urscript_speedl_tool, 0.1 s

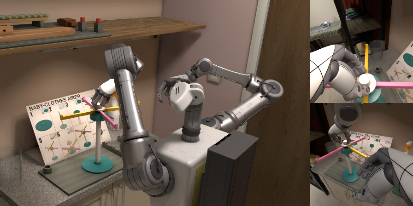R 95 557 1497, -30 81 -50, -86 0 51, 34, tips 15 26 134, 25 76 135, 7 76 136, -11 43 71. L -204 590 1473, -32 92 23, 59 0 81, 31, tips 15 -28 134, 26 -73 135, 6 -76 136, -11 -43 71. Base. Camera 922, 3 36 93, 100 -8 0

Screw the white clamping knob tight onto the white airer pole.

speedl(in_tool([0.000, 0.000, 0.000, 0.00, 0.00, 0.00]), a=5) # right
rq_move(171) # right
set_thumb([0.000, 0.000, 0.000]) # right
set_index([0.000, 0.000, 0.000]) # right
set_middle([0.000, 0.000, 0.000]) # right
set_ring([0.000, 0.000, 0.000]) # right
speedl(in_tool([0.001, 0.005, 0.000, -0.05, -0.01, 0.26]), a=5) # left
rq_move(191) # left
set_thumb([-0.008, -0.010, 0.000]) # left
set_index([0.000, 0.015, 0.000]) # left
set_middle([0.000, 0.000, 0.000]) # left
set_ring([0.000, 0.000, 0.000]) # left
set_base([0.000, 0.000, 0.00])
